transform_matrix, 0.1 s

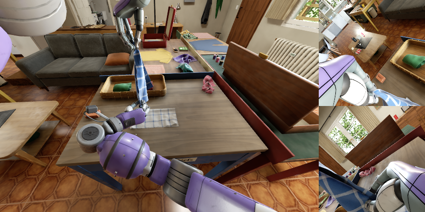R 531 50 941, 96 -12 -24, -13 -99 0, 3, tips 16 39 123, 21 57 125, 4 58 125, -13 54 121. L 591 43 1156, -11 0 -99, -31 -95 4, 0, tips 13 -41 125, 20 -50 126, 4 -48 125, -13 -47 122. Base. Head -5 45. Camera 182 -7 1264, 70 -6 -71, -9 -100 0
right matrix: 0.241 -0.128 0.962 0.531 -0.030 -0.992 -0.124 0.050 0.970 0.001 -0.243 0.941; gripper: 0.003; thumb: 0.016 0.039 0.123; index: 0.021 0.057 0.125; middle: 0.004 0.058 0.125; ring: -0.013 0.054 0.121
left matrix: 0.944 -0.312 -0.109 0.591 -0.314 -0.949 -0.001 0.043 -0.103 0.036 -0.994 1.156; gripper: 0.000; thumb: 0.013 -0.041 0.125; index: 0.020 -0.050 0.126; middle: 0.004 -0.048 0.125; ring: -0.013 -0.047 0.122
base: 0.000 0.000 0.000
head: -0.087 0.786

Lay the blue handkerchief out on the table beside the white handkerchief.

right matrix: 0.241 -0.128 0.962 0.530 -0.030 -0.992 -0.124 0.050 0.970 0.001 -0.243 0.941; gripper: 0.000; thumb: 0.017 0.052 0.118; index: 0.021 0.050 0.122; middle: 0.005 0.054 0.123; ring: -0.013 0.053 0.121
left matrix: 0.944 -0.312 -0.109 0.591 -0.314 -0.949 -0.002 0.043 -0.103 0.036 -0.994 1.156; thumb: 0.017 -0.061 0.117; index: 0.020 -0.037 0.121; middle: 0.005 -0.043 0.123
head: -0.087 0.789
